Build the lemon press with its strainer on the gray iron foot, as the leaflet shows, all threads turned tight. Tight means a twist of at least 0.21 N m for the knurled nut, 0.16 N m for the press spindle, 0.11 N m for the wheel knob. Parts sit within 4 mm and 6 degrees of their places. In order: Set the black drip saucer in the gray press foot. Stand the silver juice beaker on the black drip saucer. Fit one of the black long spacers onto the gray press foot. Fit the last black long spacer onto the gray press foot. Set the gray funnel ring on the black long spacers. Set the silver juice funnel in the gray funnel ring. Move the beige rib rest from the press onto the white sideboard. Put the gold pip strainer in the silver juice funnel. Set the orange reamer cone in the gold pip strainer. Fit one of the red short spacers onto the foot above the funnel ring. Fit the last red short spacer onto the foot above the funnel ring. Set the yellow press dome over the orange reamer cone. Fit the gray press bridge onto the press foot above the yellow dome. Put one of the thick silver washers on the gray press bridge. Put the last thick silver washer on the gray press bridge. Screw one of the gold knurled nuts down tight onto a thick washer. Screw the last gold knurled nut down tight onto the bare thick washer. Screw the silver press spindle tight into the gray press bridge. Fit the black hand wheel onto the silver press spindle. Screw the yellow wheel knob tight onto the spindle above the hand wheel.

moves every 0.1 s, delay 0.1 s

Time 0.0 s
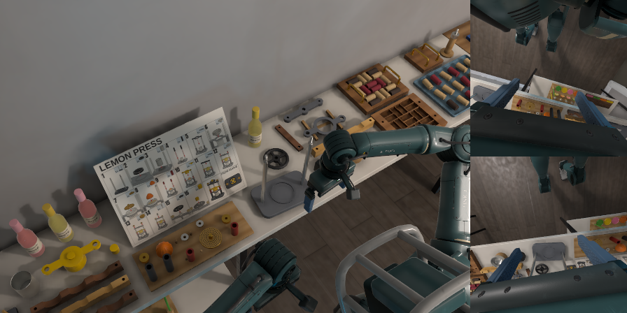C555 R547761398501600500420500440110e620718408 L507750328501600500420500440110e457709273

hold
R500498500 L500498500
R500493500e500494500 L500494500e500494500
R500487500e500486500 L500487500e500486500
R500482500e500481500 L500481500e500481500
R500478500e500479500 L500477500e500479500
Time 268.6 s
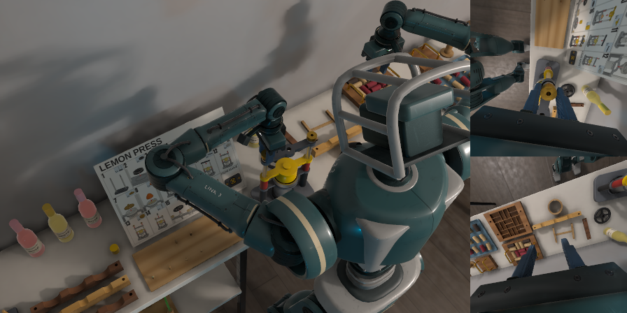C555 R595752500501600499411501454050e662704468 L510765434499600499479501598029e451711388

L500500500499559499500
L500500500499559500500
L500500500500559500500e500501500
L500500500500559500500
L500500500499559500500
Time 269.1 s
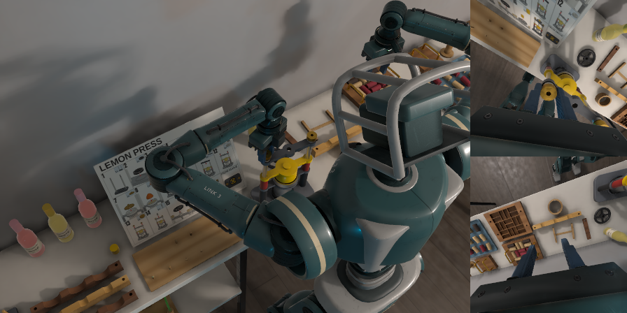C555 R595752501501600499411501454050e662704468 L510765434500600499571500570029e451712388

L500500500499559500500
L500500500500559500500
L500500500500558500500e500501500
L500500500500558500500
L500500500500556500500
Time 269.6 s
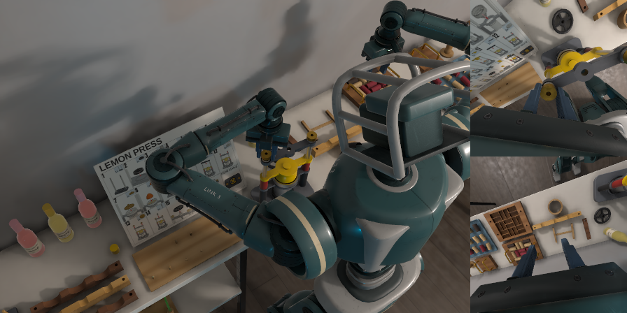C555 R595752501501600499411501454050e662704468 L510765434500600499595500468029e451715389

L500500500500535500500
L500500500500513500500
hold
hold
L500500500500499500510
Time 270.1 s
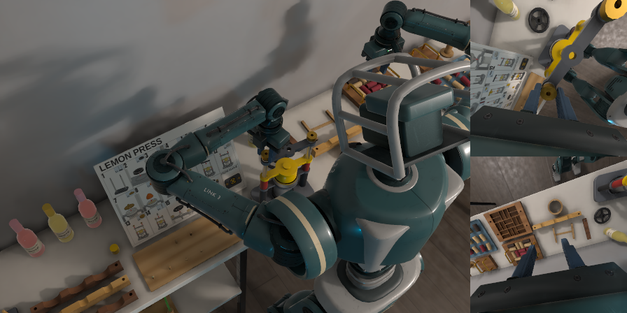C555 R595752500501600499411501454050e662704468 L510765434500600499573500432029e451716389

L500500500500499500509
hold
hold
L500500500500496500500
L500500500500476500500e500497500
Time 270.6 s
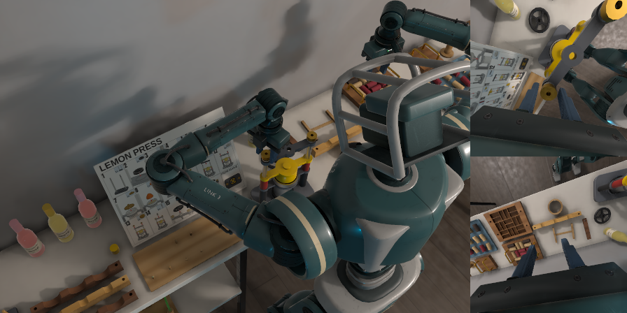C555 R595752500501600499411501454050e662704468 L510765434500600499575500434038e451716389

L500500500500454500500
L500500500500444500500
L500500500500441500500e500494499
L500500500500440500500
L500499500500441500500
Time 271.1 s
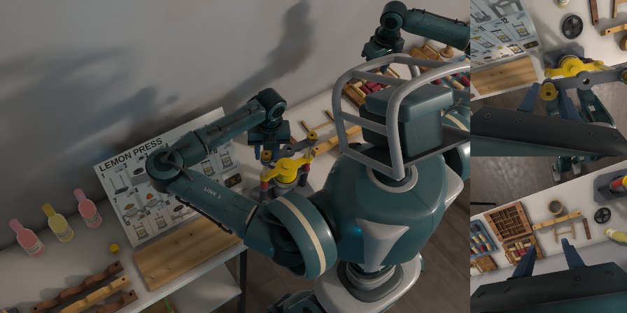C555 R595752500501600499411501454050e662705468 L510765434500600499596500528038e451713388

L500499500500442500500
L499500500500440501500
L500500500500440501500
L500500500501442500500e501494500
L500500500501441500500
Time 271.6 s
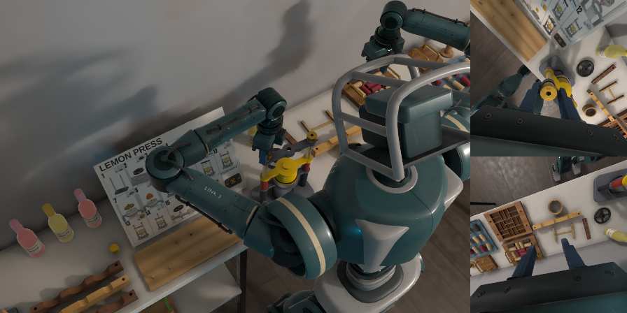C555 R595752501501600499411501454050e662704468 L510765434500600499518501598038e451712388

L500500500500442500500
L500501500500442500500
L500500500500442500500e501495500
L500500500500441500500
L500500500500442500500
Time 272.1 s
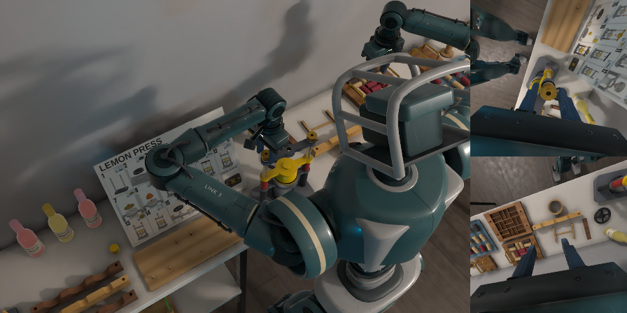C555 R595752500501600499411501454050e662704468 L510765434500600499420500560038e451710388

L500500500500442500500
L500500500500440500500e501494500
L500500500500441500500
L500500500500441501500
L500500500500441501500e501494500
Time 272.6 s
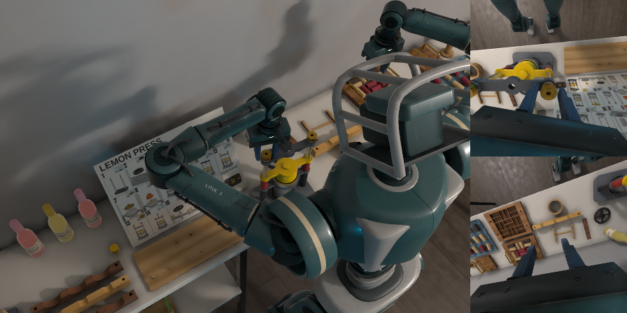C555 R595752500501600499411501454050e662704468 L510765434500600499410499456038e451708388

L500500500501441500500
L501500500501442500500
L500500500500442500500e500494499
L500500500500441500500
L500499500500445500480
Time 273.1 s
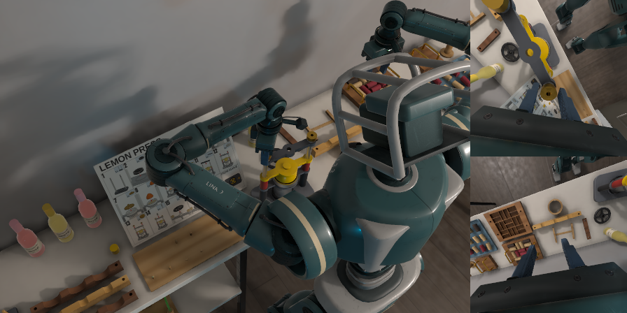C555 R595752501501600499411501454050e662704468 L510765434500600499500499400038e452704388

L500500500500466500500
L500500500
L500500500500498500500
L500500500500504500500
L500500500500525500500e500500500
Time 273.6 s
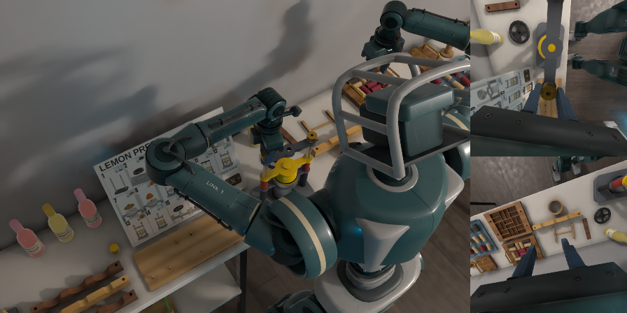C555 R595752500501600499411501454050e662704468 L510765434500600499527499404029e452704388

L500500500500547500500
L500500500500557500500
L500500500500558500500e499504500
L500500500500559500500
L500500500500559500500
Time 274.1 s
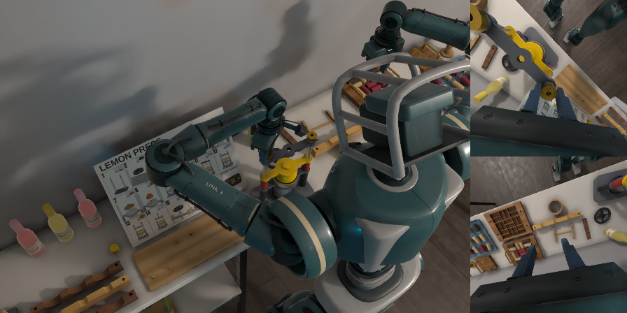C555 R595752500501600499411501454050e662704468 L510765434500600499434499425029e451706388

L500500500499559500500
L500500500499558500500e499503500
L500500500499559500500
L500500500499559500500
L500500500500559500500e500502500
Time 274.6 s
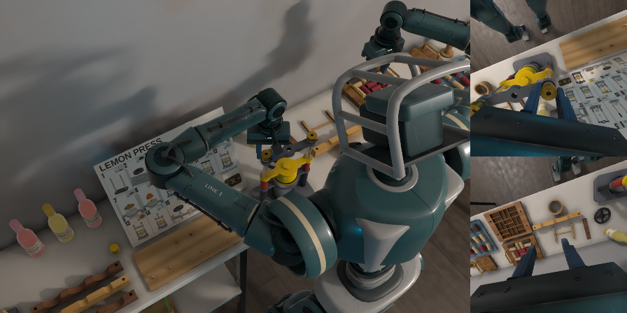C555 R595752501501600499411501454050e662704468 L510765434500600499403500526029e451709388

L500500500500559500500
L500500500499559500500
L500500500499558500500
L500500500499558499500e500502500
L500500500499559499500
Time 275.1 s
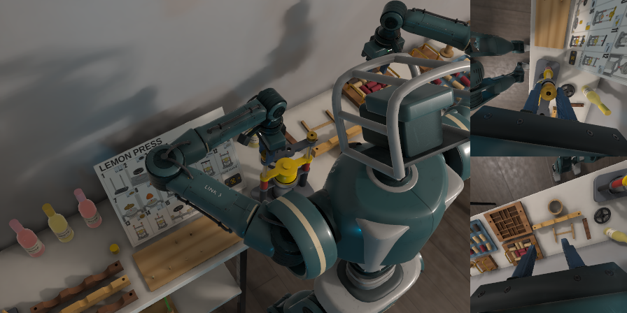C555 R595752500501600499411501454050e662704468 L510765434500600499479501598029e451711388

L500500500500559500500
L500500500500560500500
L500500500499560500500e500503501
L500500500499559500500
L500500500499559500500
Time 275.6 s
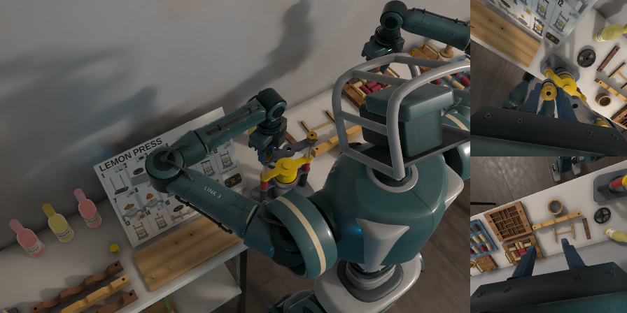C555 R595752501501600499411501454050e662704468 L510765434500600499578501562029e451713388

L500500500500559500500e500502500
L500500500500559500500
L500500500500560500500
L500500500499559500500e499502500
L500500500499555500500
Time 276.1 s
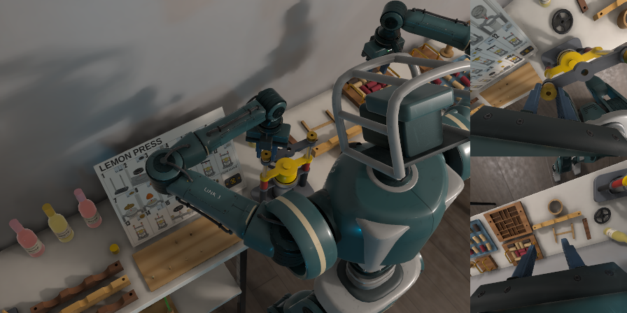C555 R595752501501600499411501454050e662703468 L510765434500600499590500457029e451715389

L500500500500533500500
L500500500500512500500
hold
hold
L500500500500500500510
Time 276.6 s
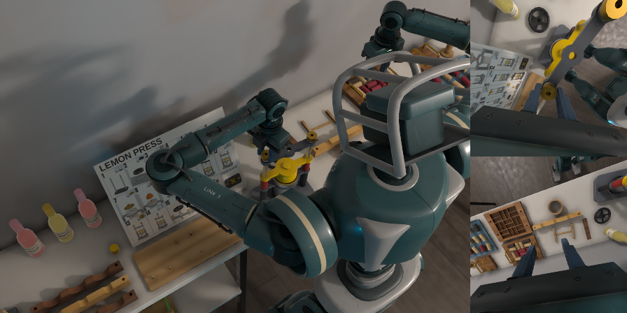C555 R595752500501600499411501454050e662703468 L510765434500600499573500432029e451715389

L500500500500500500509
hold
hold
L500500500500495500500
L500500500500475500500
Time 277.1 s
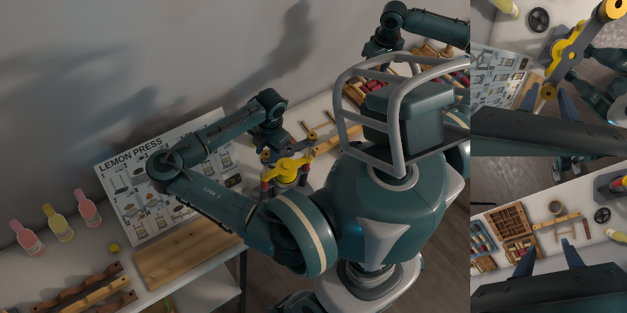C555 R595752500501600499411501454050e662703468 L510765434500600499575500434038e451715389

L500500500500454500500
L500500500500443500500
L500500500500442500500e499497499
L500500500500441500500
L500500500501441500500
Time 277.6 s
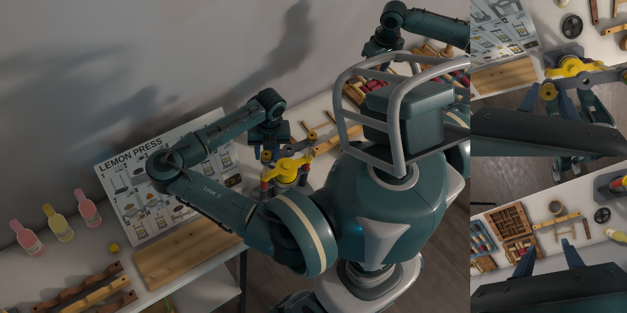C555 R595752501501600499411501454050e662703468 L510765434500600499599500516038e451715389

L500500500501441501500e499497499
L500500500500440500500
L500500500500442500500
L500500500500442500500e500497500
L500500500500441500500
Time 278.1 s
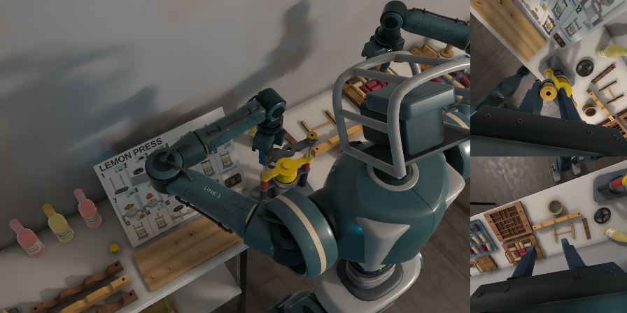C555 R595752501501600499411501454050e662703468 L510765434500600499519501598038e451714388

L500500500500440500500
L500500500500441500500e501494500
L500500500500442500500
L500500500500441500500
L500500500500441500500
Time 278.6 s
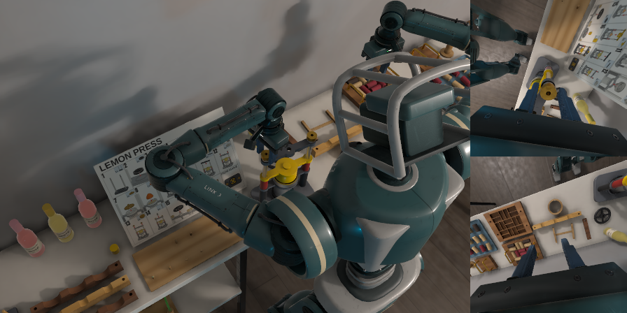C555 R595752501501600499411500454050e662703468 L510765434500600499421501561038e451712388

L500500500500441501500
L500500500500441501500
L500500500501441500500e500495499
L500500500501441500500
L500500500500441500500
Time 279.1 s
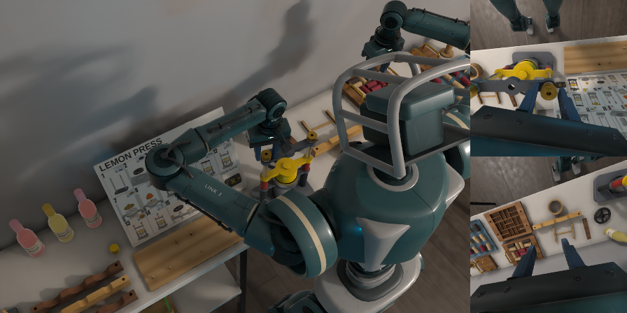C555 R595752501501600499411501454050e662703468 L510765434500600499406499466038e451710388

L500500500500441500500
L500500500500440500500e500494499
L500500500501441500500
L500499500501441500500
L500500500500445500480
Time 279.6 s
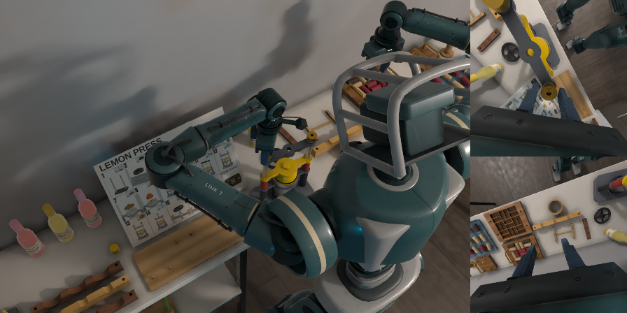C555 R595752500501600499411501454050e662703468 L510765434500600499488499401038e451708388

L500500500500465500500
L500500500500488500500
hold
L500500500500504500500
L500500500500523500500
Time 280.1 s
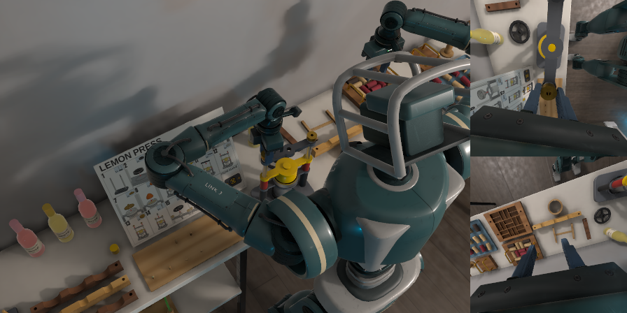C555 R595752500501600499411501454050e662703468 L510765434500600499528499404029e451708388

L500500500500543500500e500500500
L500500500500553500500
L500500500500555500500
L500500500500555500500
L500500500499554500500e499503500
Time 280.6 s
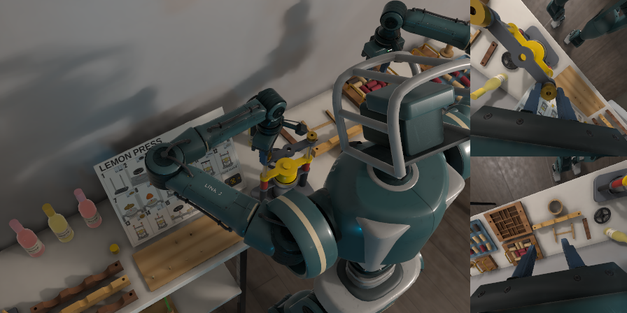C555 R595752501501600499411501454050e662703468 L510765434500600499448499415029e451709388

L500500500499554500500
L500500500499555500500
L500500500499554500500e499502500
L500500500500554500500
L500500500500554500500
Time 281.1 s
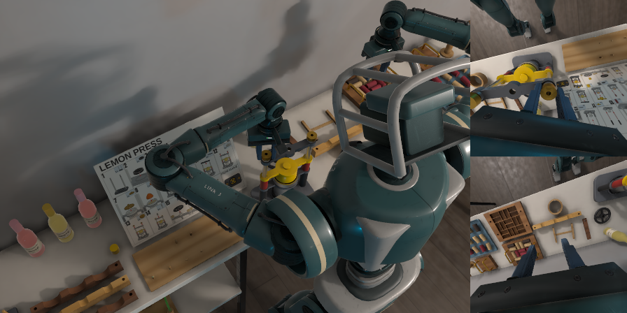C555 R595752500501600499411501454050e662703468 L510765434500600499400500510029e451711388

L500500500500555500500e499501499
L500500500500554500500
L500500500499555500500
L500500500499554500500
L500500500500555500500e500501500
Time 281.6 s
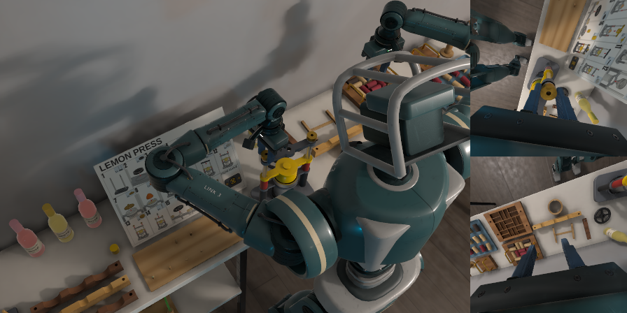C555 R595752500501600499411501454050e662703468 L510766434500600499448501586029e451712388

L500500500500555500500
L500500500499551500500
L500500500499532500500
hold
hold
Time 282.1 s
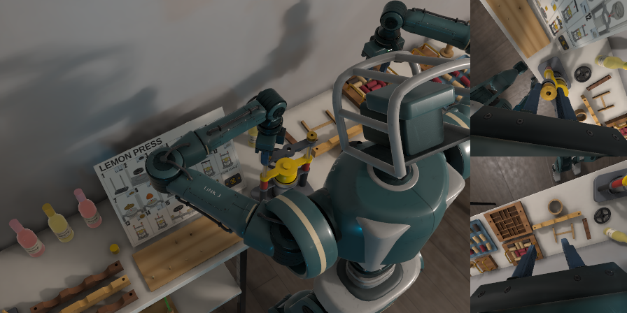C555 R595752500501600499411501454050e662703468 L510766434500600499525501597029e451714389

L500500500500500500500
hold
L500500500500501500500
L500500500500509500500
L500500500500517500500
L500500500500520500500
L500500500499520500500
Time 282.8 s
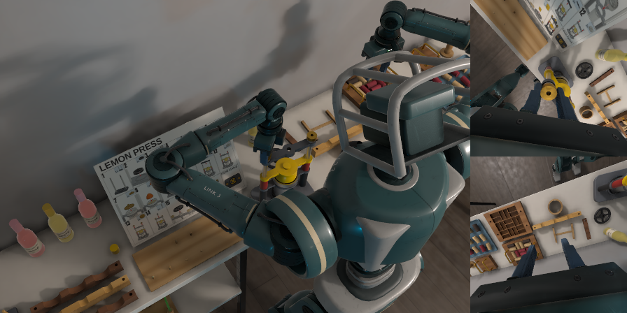C555 R595752500501600499411501454050e662703468 L510766434500600499541501591029e451714389

L500500500499521500500
L500500500500521500500e499498499
L500500500500521500500
L500500500500521500500
L500500500500520500500
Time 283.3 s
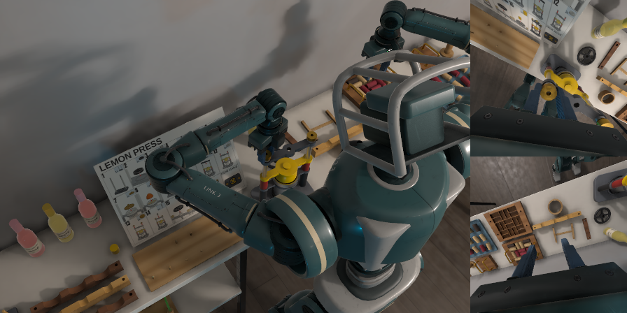C555 R595752500501600499411501454050e662703468 L510766434500600499573501568029e451714389

L500500500500519500500
L500500500500512500500
hold
L500500500500502500500
hold
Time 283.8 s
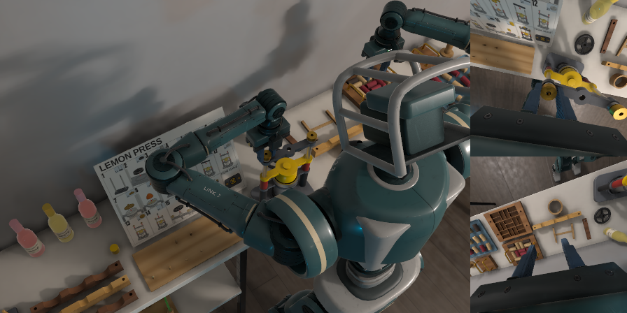C555 R595752500501600499411501454050e662703468 L510766434500600499586501552029e451715389

hold
L500500500500501500514
hold
hold
hold
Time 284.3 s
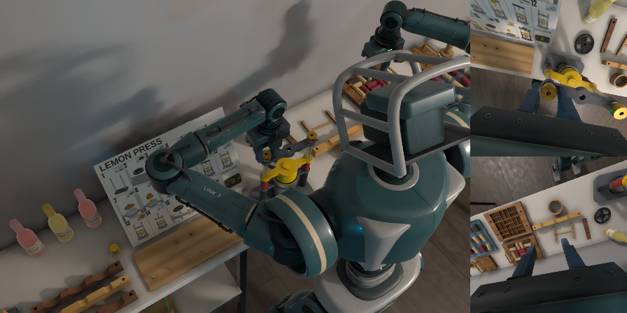C555 R595752500501600499411501454050e662703468 L510766434500600500586500551042e451715389

hold
hold
L500491500
L501483501500499500500
L506480503500494500500
L513482506499487500500
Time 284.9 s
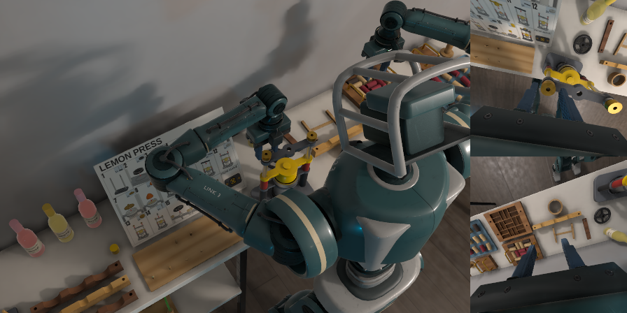C555 R595752500501600499411501454050e662703468 L511760434500600500584500554043e452712390

L520489509500480500500
L524497511500475500500e518491521
L526500512500473500500e520492522
L525500513500473500500e520495521
L525501513500473500500e519495519
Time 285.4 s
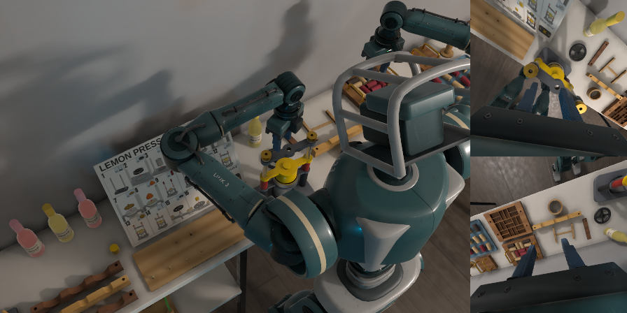C555 R595752501501600499411501454050e662703468 L524757441500600499552501585043e461707401

L526501512501473500500
L526500512501474500500
L526500512500473499500
L526501512500473499500
L525501512500475500500
